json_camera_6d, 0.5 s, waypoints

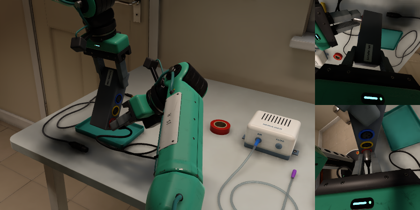R -94 48 791, -74 44 51, 54 -6 84, 18. L -109 -62 809, 12 80 59, -83 -24 50, 55. Camera 537, 3 -88 -46
{"right": {"position": [-0.094, 0.048, 0.791], "rotation": [-0.401, -0.895, 0.195, 0.540, -0.059, 0.840], "gripper": 0.018}, "left": {"position": [-0.109, -0.062, 0.809], "rotation": [-0.539, 0.552, -0.636, -0.833, -0.239, 0.498], "gripper": 0.055}}

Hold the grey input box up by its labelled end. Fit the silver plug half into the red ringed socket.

{"right": {"position": [-0.102, 0.045, 0.796], "rotation": [-0.387, -0.902, 0.189, 0.544, -0.058, 0.837], "gripper": 0.000}, "left": {"position": [-0.105, -0.063, 0.806], "rotation": [-0.472, 0.569, -0.673, -0.859, -0.125, 0.496], "gripper": 0.045}}
